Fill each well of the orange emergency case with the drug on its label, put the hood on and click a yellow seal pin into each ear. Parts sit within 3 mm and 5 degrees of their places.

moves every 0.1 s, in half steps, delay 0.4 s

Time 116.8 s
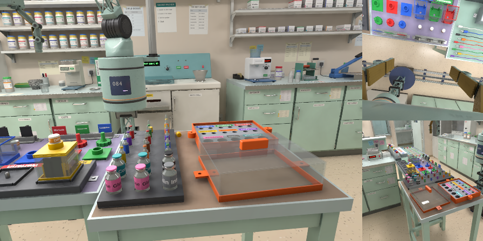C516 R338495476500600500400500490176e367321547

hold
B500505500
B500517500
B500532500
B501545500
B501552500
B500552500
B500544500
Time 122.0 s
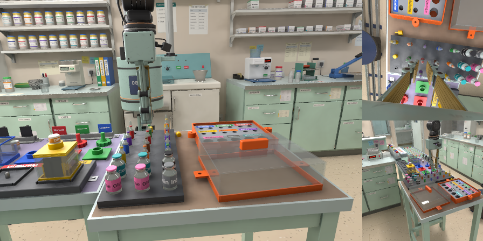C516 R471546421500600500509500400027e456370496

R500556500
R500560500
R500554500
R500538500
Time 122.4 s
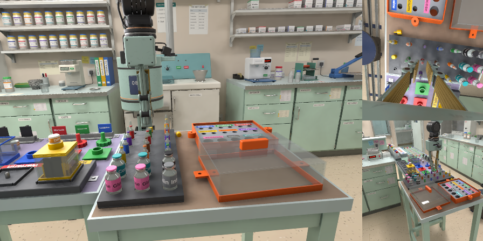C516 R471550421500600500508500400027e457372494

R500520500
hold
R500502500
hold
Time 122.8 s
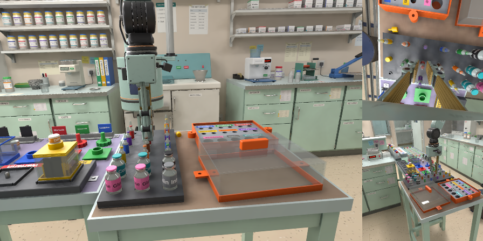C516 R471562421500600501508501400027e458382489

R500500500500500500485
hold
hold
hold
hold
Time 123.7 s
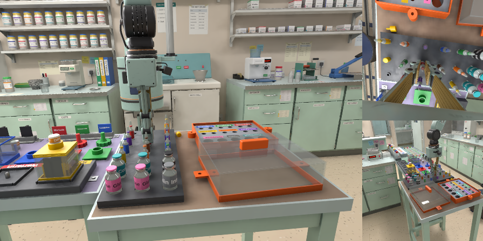C516 R471563421500600500508500400015e458382489

R501434502
R513414506
R532408513
R557422521
R581446530
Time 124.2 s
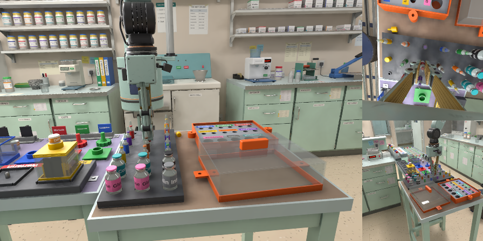C516 R471557421500600500508500400014e457377492

R598472537
R606492541
R604498542
R604500542
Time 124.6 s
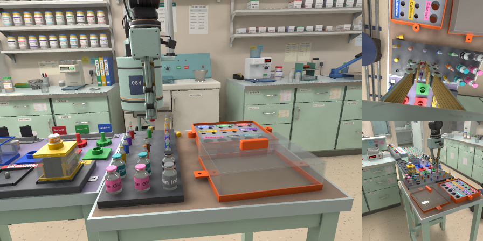C516 R479540424500600499508499400014e462365501

R604500542
R604500542
R604500542
R604500542
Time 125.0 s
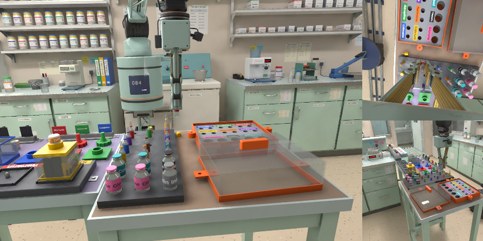C516 R498538431499600500508500400014e473364505

R604500542
R604502542
R604500542
R603500540
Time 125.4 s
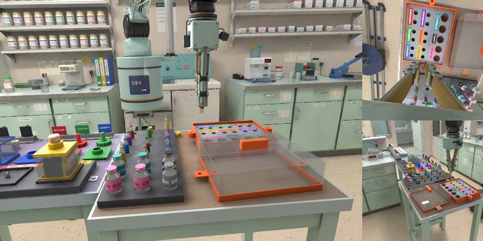C516 R519538440499600500508500400014e487364510

R602508541
R599522539
R582544532
R555564520
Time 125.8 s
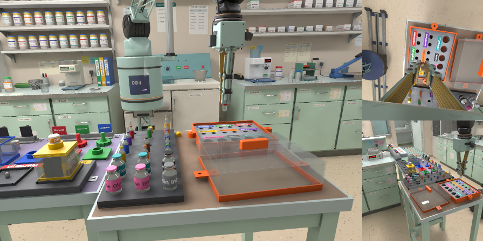C516 R543538449499600500508500400014e503367517

R526566510
R509552503
R500528500
hold
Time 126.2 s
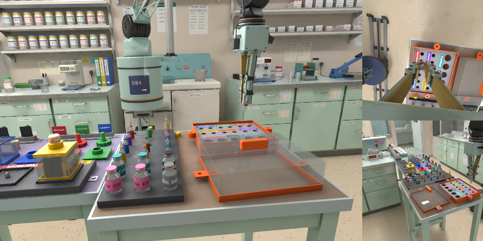C516 R560542456498600500508500400014e513372520

hold
hold
hold
R500508500
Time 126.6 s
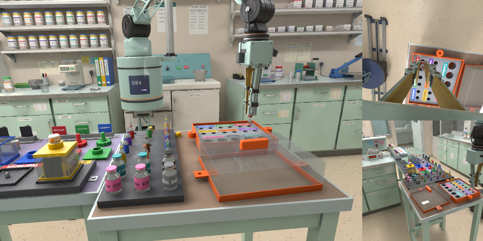C516 R564553457500600500508500400014e517379518

R503514501
R502522499
R502526499
R500528500
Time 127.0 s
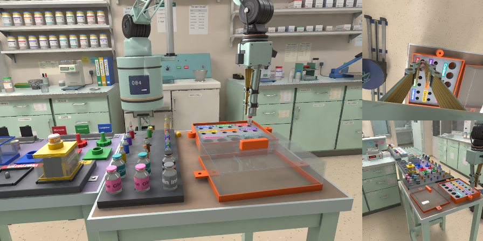C516 R564553457500600500508500400014e516379518

R500530500
R500524500
R500518500
R500508500
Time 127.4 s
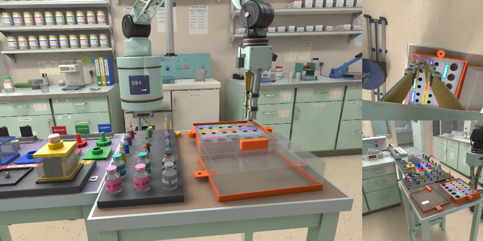C516 R564557457500600500508501400014e518382516

hold
hold
R500502500500500500512
hold
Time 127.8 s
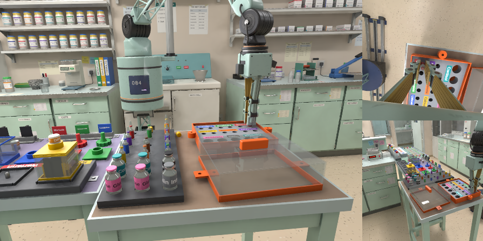C516 R564562457500600500508500400014e519385515

hold
hold
hold
hold
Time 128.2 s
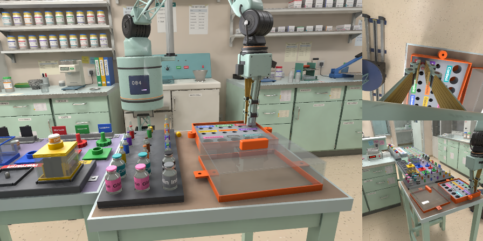C516 R564562457500600500508500400014e519385515

R500494500
R500482500
R500458500
R500432500
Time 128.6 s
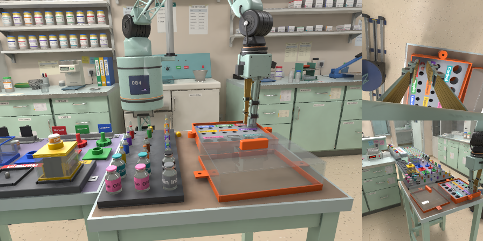C516 R564563457500600500508500400027e519385515

R489422497
R471428495
R443450487
R414472482
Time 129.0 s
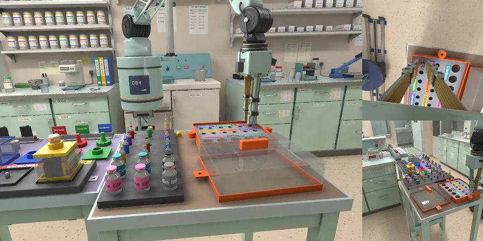C516 R564559457500600500508500400027e518382516

R394490478
R387502476
R387502476
R387502476
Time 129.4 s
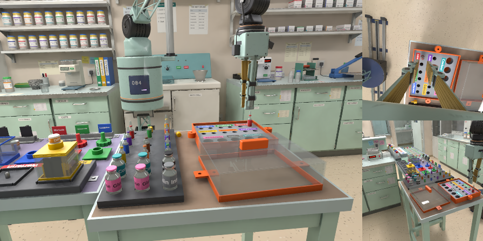C516 R558545456500600499509499400027e511371519

R388502478
R389504477
R387502476
R387502476
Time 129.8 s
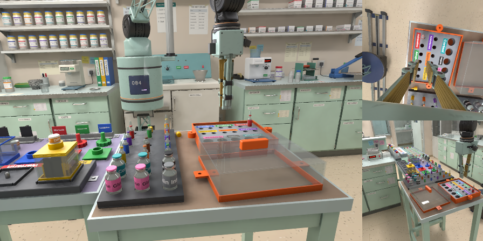C516 R536544452501600500508500400027e498366515

R389502477
R389502477
R388502478
R387502476
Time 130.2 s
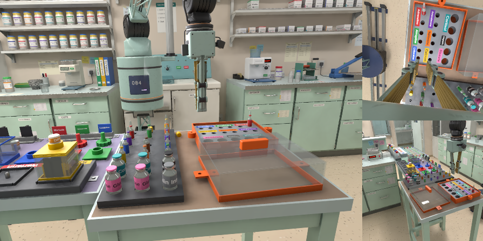C516 R513544447501600500508500400027e484363509

R389504475
R389504477
R394504478
R401502480
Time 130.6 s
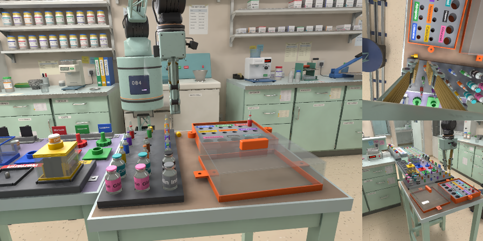C516 R487545442501600500509500400027e465362504

R419502484
R446502488
R471502495
R491500497
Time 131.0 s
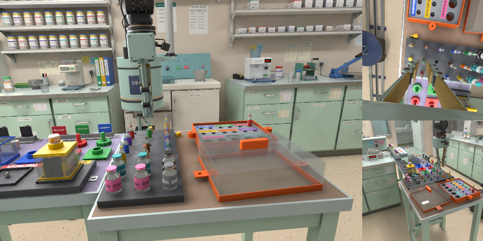C516 R465545437501600500508500400027e451362501

hold
R502500499
hold
R500504500
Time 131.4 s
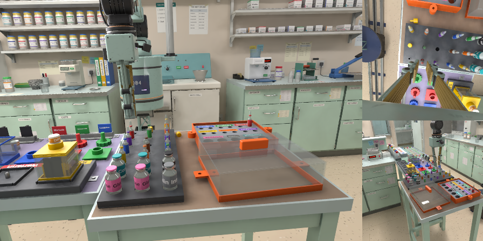C516 R455546435501600500508500400027e446362500

R500514500
R498530501
R498546501
R500556500
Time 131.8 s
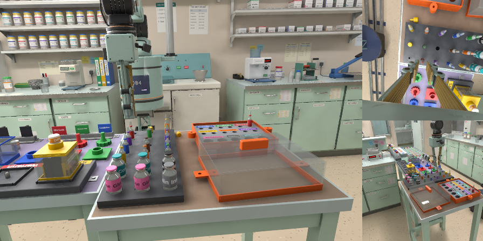C516 R454545435500600500508500400027e446362500

R500562500
R500554500
R500538500
R500520500
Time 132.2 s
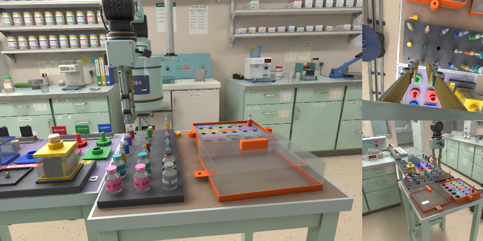C516 R454551435500600500508500400027e446366497

hold
hold
hold
R500500500500500500484
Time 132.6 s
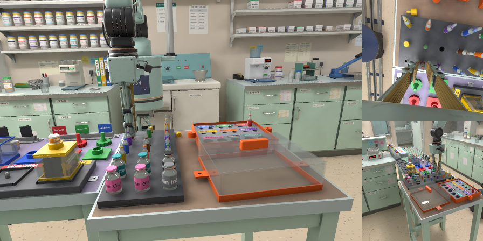C516 R454562435500600501508501400027e447374492

hold
hold
hold
hold
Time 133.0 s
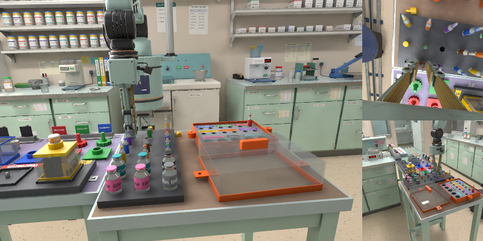C516 R454563435500600500508500400027e447375492

hold
R500492500
R500480500
R501456502
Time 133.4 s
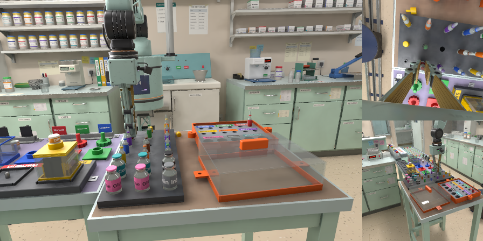C516 R454563435500600500508500400014e447375491

R503430501
R516410503
R539406509
R568426514
R593452520
